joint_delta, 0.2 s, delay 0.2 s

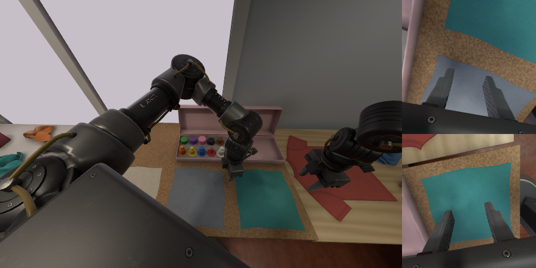R joints 115 22 -127 111 -57 13 -126, 494 -191 989, 0 0 -100, -86 -51 1, 46. L joints 96 8 -114 111 -67 -2 138, 428 71 899, 0 0 -100, -80 -59 0, 44. Torso joints 766. Base. Head 30 47. Camera 120 40 1462, 59 34 -73, 50 -87 0

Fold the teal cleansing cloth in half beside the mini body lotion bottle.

R381501492432518416466500 L473389509426499501477500 B500500500 E500501
